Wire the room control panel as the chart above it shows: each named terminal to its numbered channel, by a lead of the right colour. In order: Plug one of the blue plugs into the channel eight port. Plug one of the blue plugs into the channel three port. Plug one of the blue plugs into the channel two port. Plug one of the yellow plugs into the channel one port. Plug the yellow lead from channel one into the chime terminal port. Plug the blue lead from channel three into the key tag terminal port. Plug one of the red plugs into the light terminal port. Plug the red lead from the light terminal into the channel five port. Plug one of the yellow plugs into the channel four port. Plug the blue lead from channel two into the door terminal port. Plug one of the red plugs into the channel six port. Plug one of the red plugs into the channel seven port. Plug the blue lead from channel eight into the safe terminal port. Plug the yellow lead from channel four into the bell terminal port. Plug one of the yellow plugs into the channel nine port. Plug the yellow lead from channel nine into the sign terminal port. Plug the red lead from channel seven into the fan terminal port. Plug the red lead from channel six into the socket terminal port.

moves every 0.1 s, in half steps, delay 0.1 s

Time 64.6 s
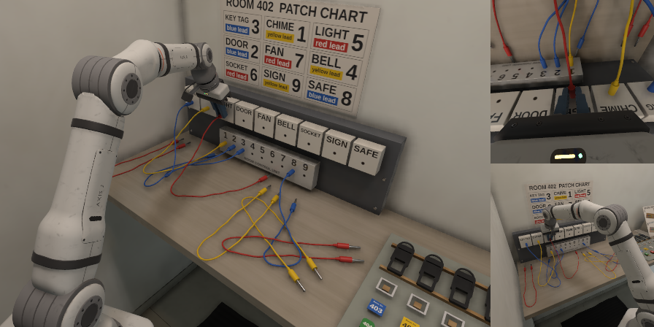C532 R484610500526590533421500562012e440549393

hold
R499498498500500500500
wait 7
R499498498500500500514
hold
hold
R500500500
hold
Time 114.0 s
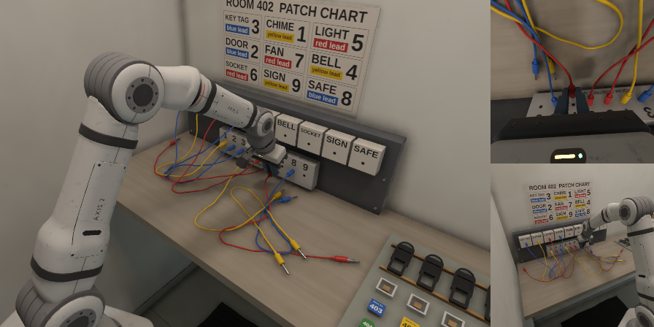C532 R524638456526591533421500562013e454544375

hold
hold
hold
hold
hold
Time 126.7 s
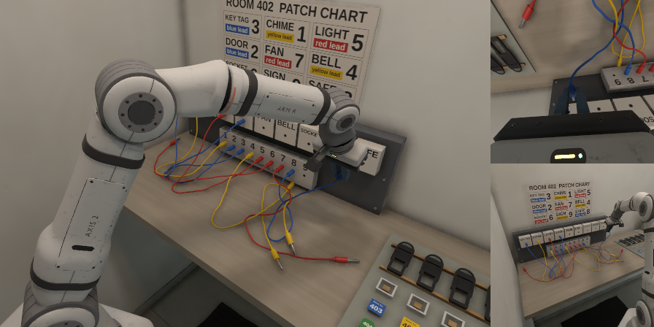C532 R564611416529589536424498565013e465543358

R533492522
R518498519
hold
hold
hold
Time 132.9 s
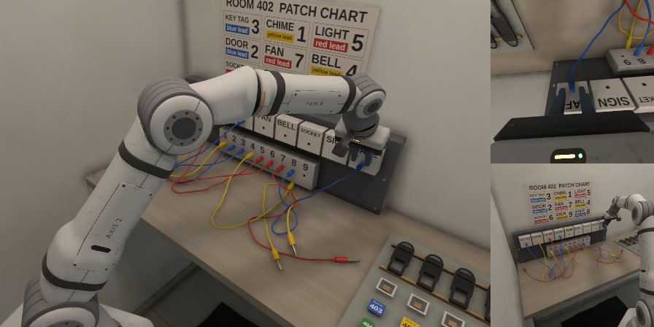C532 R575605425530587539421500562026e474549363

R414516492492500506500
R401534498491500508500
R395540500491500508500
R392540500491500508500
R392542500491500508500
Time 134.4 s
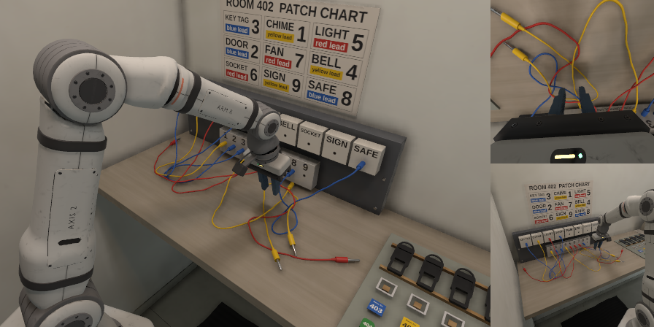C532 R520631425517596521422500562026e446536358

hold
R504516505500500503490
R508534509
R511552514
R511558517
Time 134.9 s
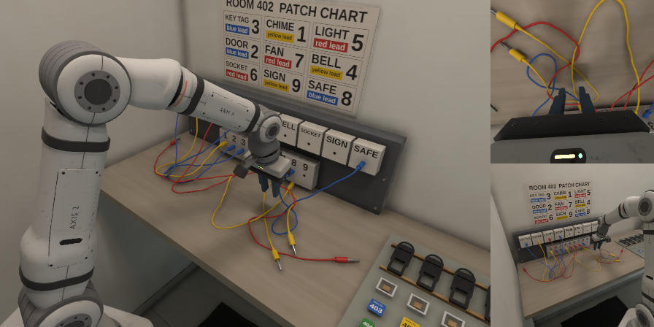C532 R521634426516597521422499562024e448537360

R510560515500498500500
R510556512
R508548509
R505536506
R501522504
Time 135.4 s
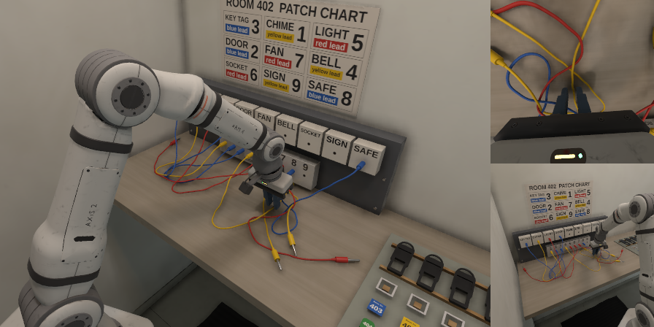C532 R524648429515597521421499562016e455541366

hold
R500500500
hold
R500500500500500500484
hold
hold
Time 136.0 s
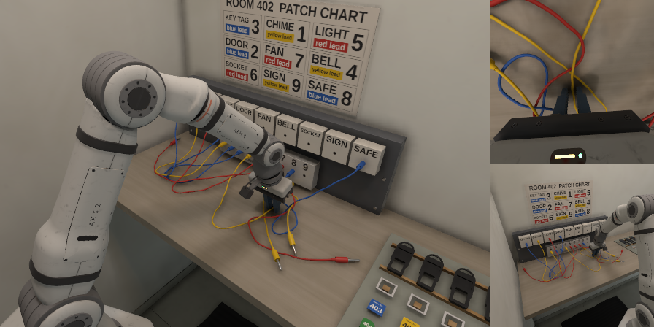C532 R524651429515597521421499562015e457542368

hold
hold
hold
R495494497500504500500
R484482487500510500500
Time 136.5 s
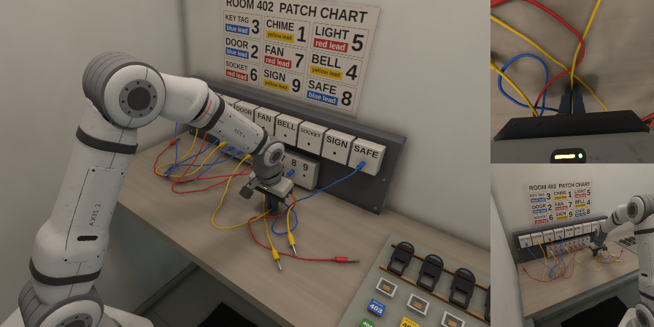C532 R524651429515597521421499562003e457542368

R474472480500514500500
R466468476500516500500
R455472480500518500500
R441474484498522501500
R432478488498524501500
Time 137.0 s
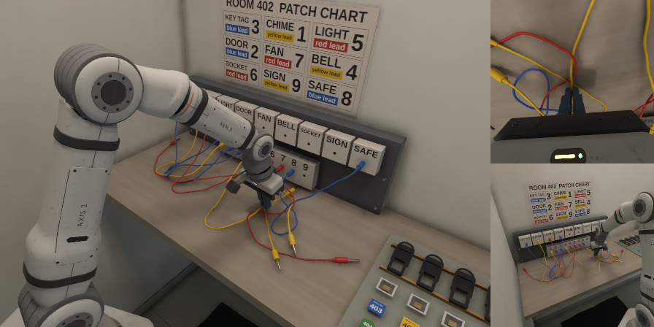C532 R517645425518596519429499571003e448538362

R428482491500524500500
R428488494500524500500
R426494498501524502500
R426500503500524503500
R425506506500524503500
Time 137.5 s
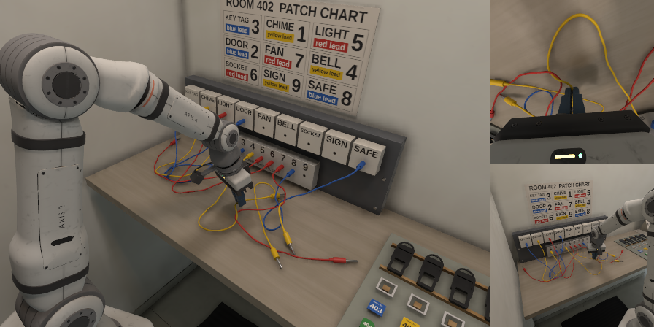C532 R499641423522597514446500584003e436534355

R431512507500522500500
R441520506500516500500
R455526505500510500500
R468530502
R480524501
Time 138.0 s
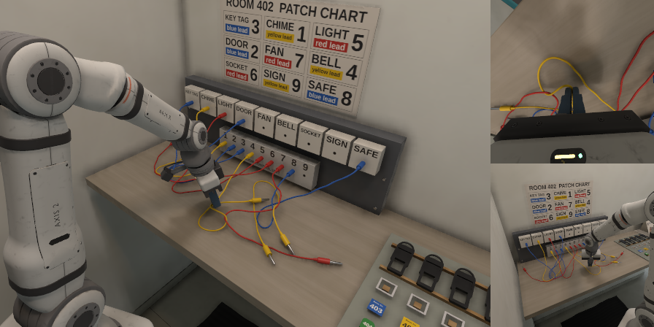C532 R483645425524597510461500592003e431533354

R490512500501500502500
R497502500501500502517
R502500499
hold
hold
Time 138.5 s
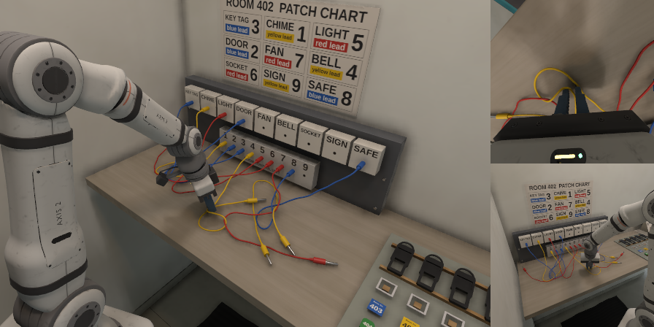C532 R480648425523597511461499592016e432533355

hold
hold
R495478497500500500506
R492456496
R497444500500500497500
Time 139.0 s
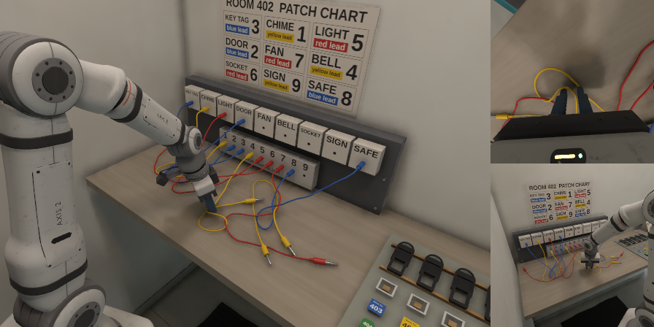C532 R480647424523597510461500592020e431533354

R513448507501502494500
R547460524502504490500
R574476535504506486500
R588494542506508485500
R583504539506508482500
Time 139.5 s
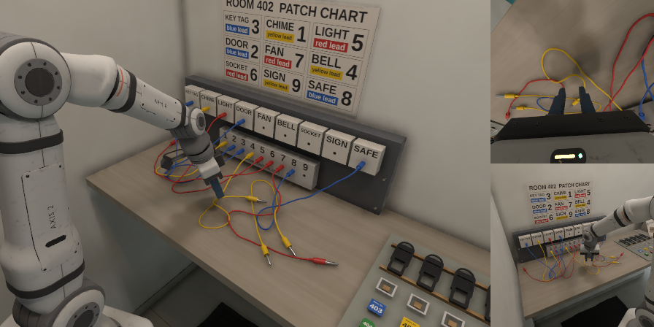C532 R488635428530595512463500593026e430533353

R561516528506506485500
R537528517504504489500
R516524507
hold
R500500500502500499500
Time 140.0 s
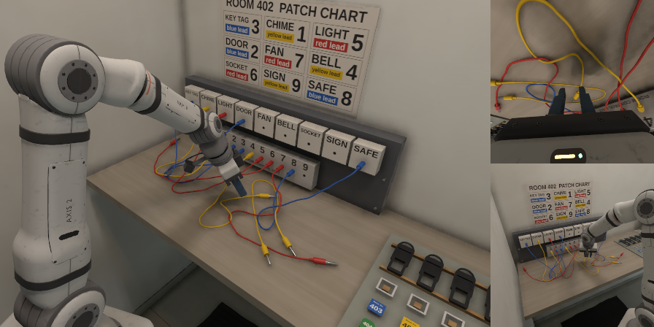C532 R501640434540591513468500595026e437535361

hold
hold
hold
R507498505500506500500
R517496512500514500500
R526496520500522500500
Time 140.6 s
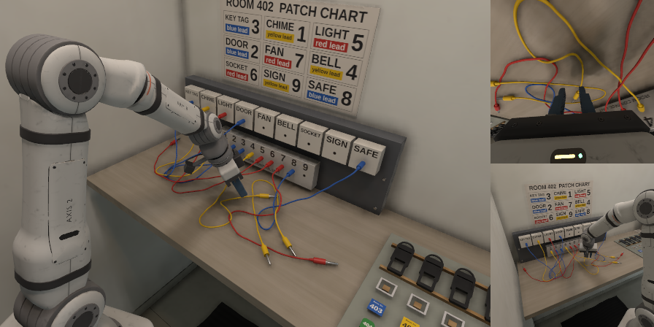C532 R502639435540591513469500595026e437535362

R534494526500528500500
R537492530500532500500
R535494528500532500500
R530500522502530499500
R524508514502524499500
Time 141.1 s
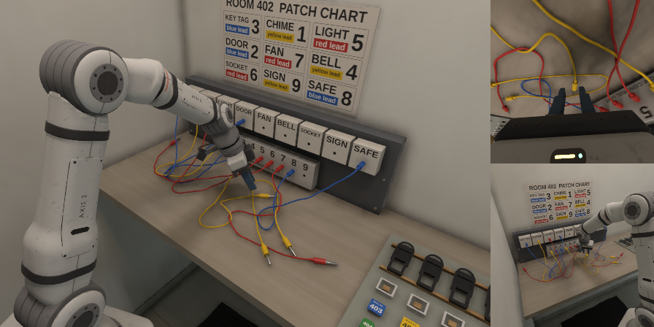C532 R510638441542591503493500600026e443539371

R516514507500520500500
R511514501500514500500
R506510501
hold
hold
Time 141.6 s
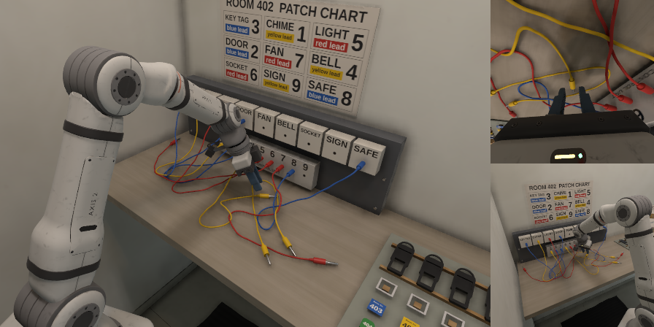C532 R514641443542591497509500600026e446542377

hold
R509518498
R517538496
R523550497
R520544496500498500500
R512526498
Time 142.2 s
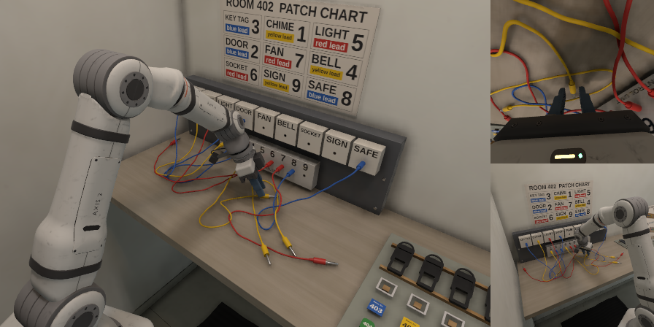C532 R517647442542591496509500600026e449544379

hold
hold
R500500500500500500474
hold
hold
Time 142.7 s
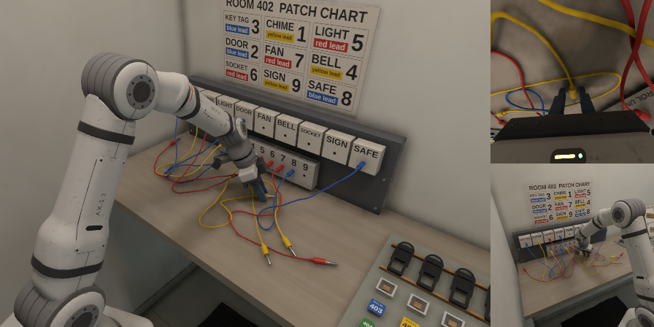C532 R518650442542591497508500600022e451545381

hold
hold
hold
R498498501
R491482502
R483458501
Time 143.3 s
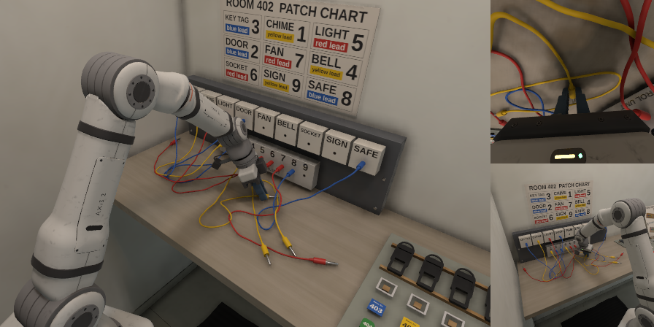C532 R518650442542591497508500600013e451545380

R475428504
R472414507499498498500
R482426509497486500500
R495446507498474501500
R503464507500466500500
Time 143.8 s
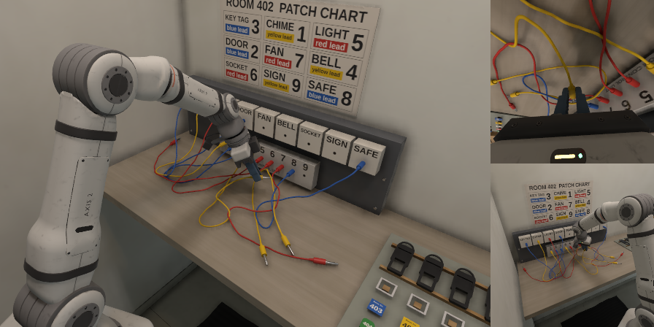C532 R513633444543590499501500600013e444540374

R505468506500464500500
R506468508500464500500
R510468510500464500500
R512468511500462500500
R512468508500462500500
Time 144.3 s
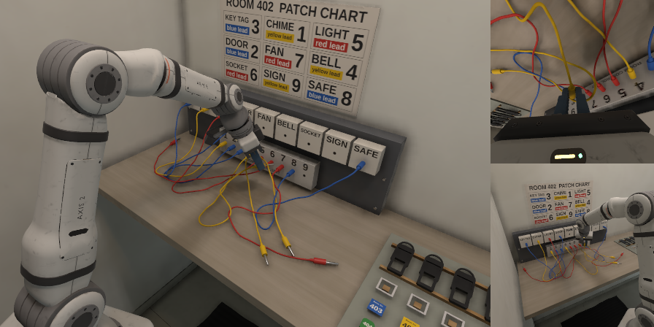C532 R514625446541590513470500595013e442538368

R513468510500464500500
R513466510500464500500
R513468510500464500500
R512468508500462500500
R509474508500462500500
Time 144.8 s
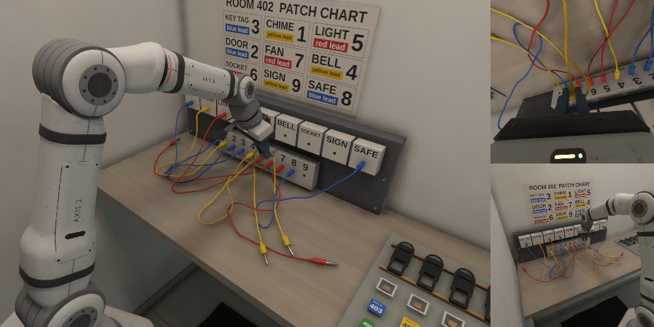C532 R518617449534591525441500580013e443537365

R510478510500464500500
R517480515500472500500
R520480522500480500500
R524484530500490500500
R524492530
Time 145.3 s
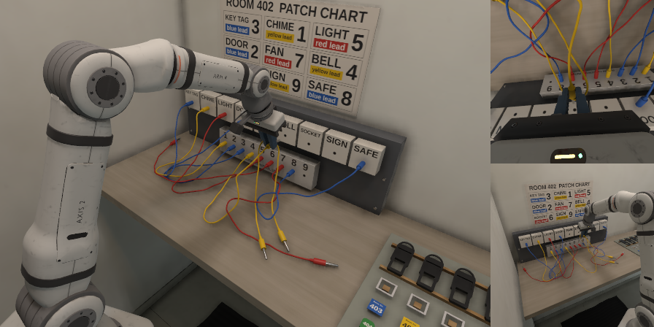C532 R521611453526591533422500563013e446538365

R518498519
hold
R500498500502500499500
hold
hold
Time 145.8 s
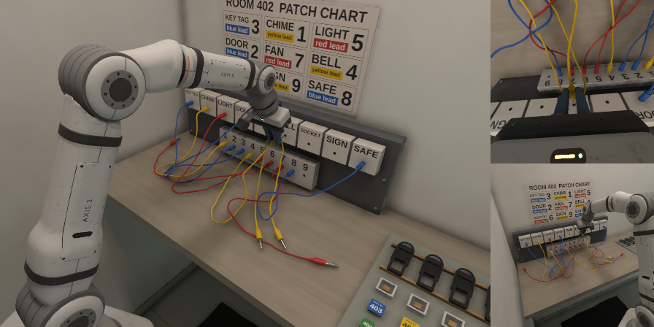C532 R524610456527590533422500563013e449540368

hold
R500498500503500497500
R500500500508500494500
R500500500511498491500
R499502498512498490500
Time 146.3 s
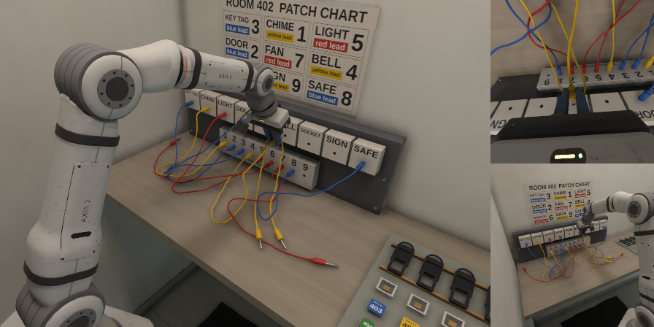C532 R524610456529589536422500562013e448539367

R500502500514500492500
R500500500515500490500
R502500499514500489500
R499502498514500489500
R499502498512500490500
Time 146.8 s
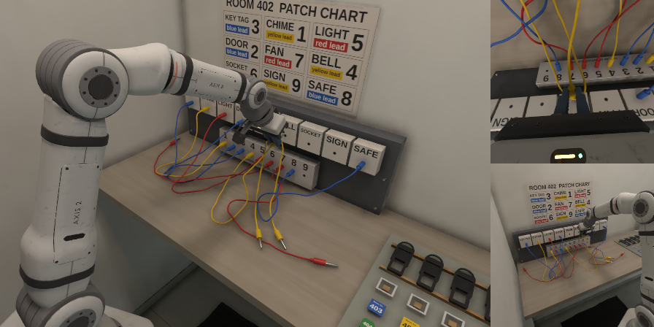C532 R525611456537581547422500562013e444537363

R500502500512500490500
R501500502509500492500
R504500505506500495500
R506498508
R508500509
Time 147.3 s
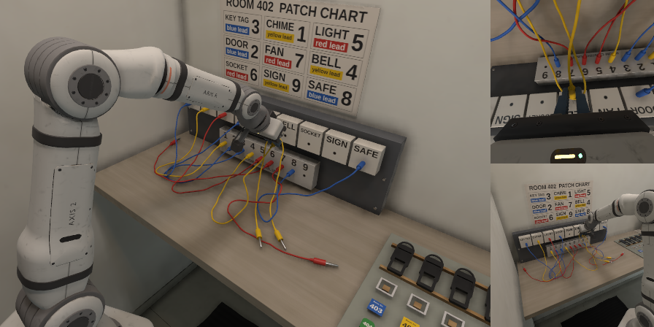C532 R525611456542574553422500562013e442536361

R508500509
R508500509
R508502509
R506500511
R508500514
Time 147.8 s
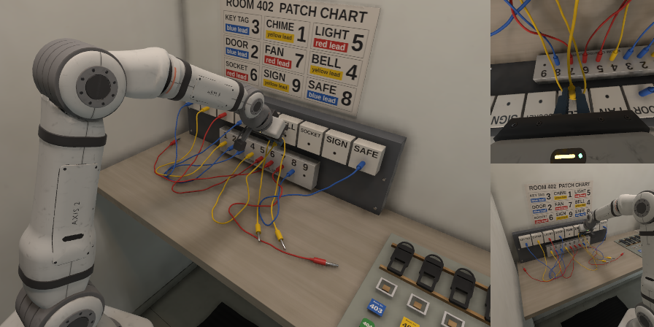C532 R526611458542574553422500562013e444537362

R512502518
R515502522
R517502525
R520500528
R522498531
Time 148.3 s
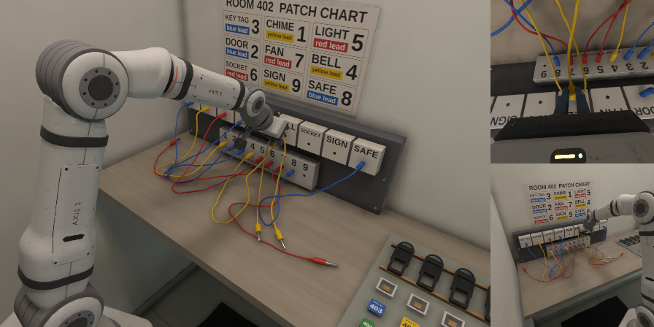C532 R527612458541575552422500562013e445537364

R525496534
R504504505500500500500
hold
hold
hold
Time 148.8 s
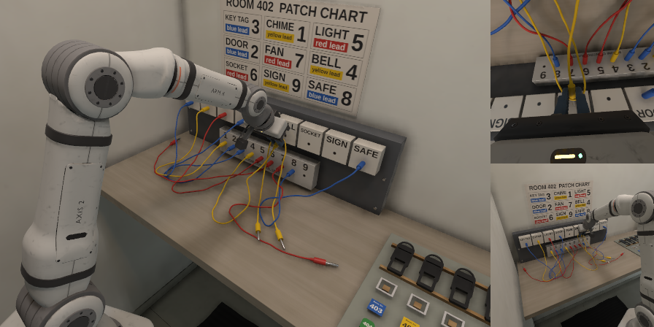C532 R527613459540576551422500562013e445537364

hold
hold
R500500500
R495500494
R490500488
R486498483
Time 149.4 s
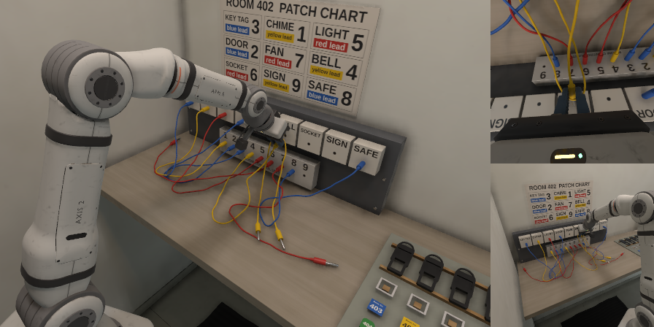C532 R527613459540576551422500562013e445537364

R487498484
R492500491
R496500495498500501500
hold
R500498500
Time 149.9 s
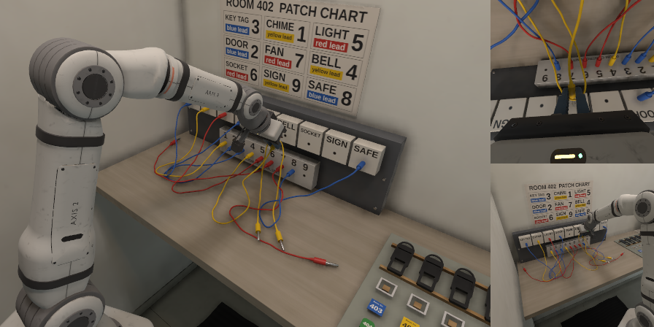C532 R525613456540576551422500562013e443536362

hold
hold
R487508484497496503500
R473518470491492505500
R465530459488490507500
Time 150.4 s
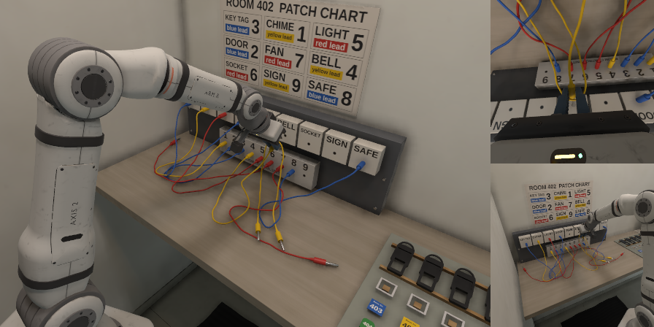C532 R523614454538578550421500561013e443536361

R460542457485488510500
R464558465483486511500
R469566474483486511500
R475574482483486511500
R476572483483486511500
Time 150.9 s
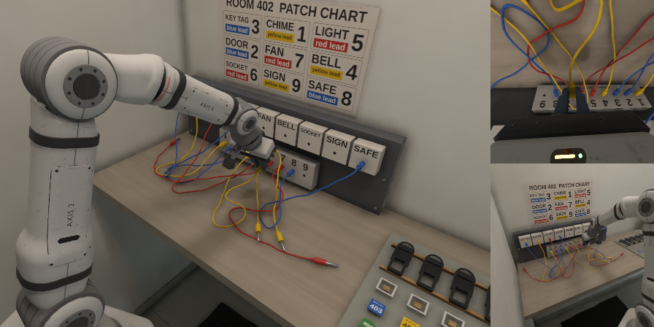C532 R514627446526586543414500551013e442535359

R480564485480486511500
R486552488476486512500
R491542492472486513500
R495532494469488512500
R496526495467488514500
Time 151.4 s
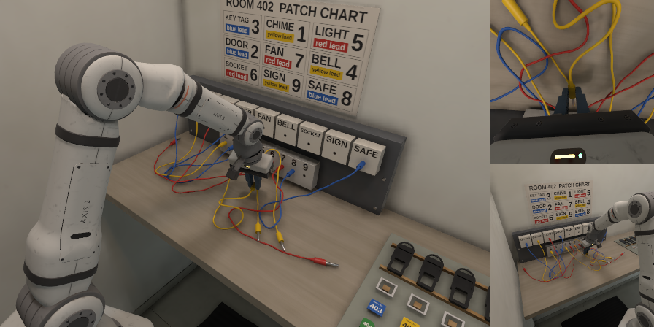C532 R510641443512596527408500540013e448539367

R497522497466488512500
R499522496466488512500
R498520494469488512500
R494516487475492510500
R491510476484494505500
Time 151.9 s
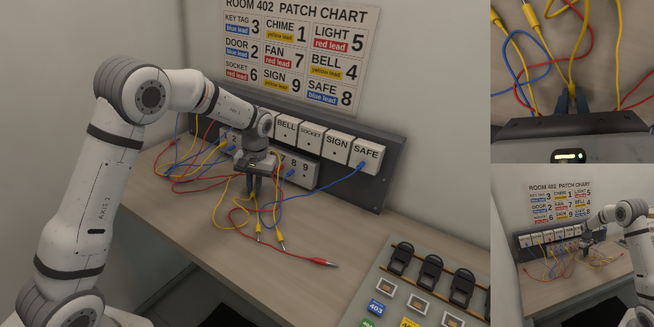C532 R510647441500600499405500530013e456546378

R490504465
R489500458498498501500
R487496459498500501500
R490496465
R494498479
